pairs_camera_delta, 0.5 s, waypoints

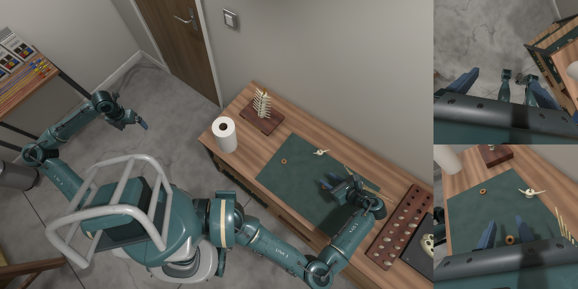R 474 148 897, -30 -33 90, 83 -55 8, 42. L -374 -76 934, 14 36 92, 99 -2 -15, 110. Base. Camera 1032, -14 -36 -92

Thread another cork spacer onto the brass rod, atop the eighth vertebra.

R: position x=+13 y=+20 z=+8 rotation rx=-0.2 ry=-0.1 rz=-0.9 | L: position x=+0 y=+0 z=+0 | base forward=+0 left=+0 turn_left=+0.0
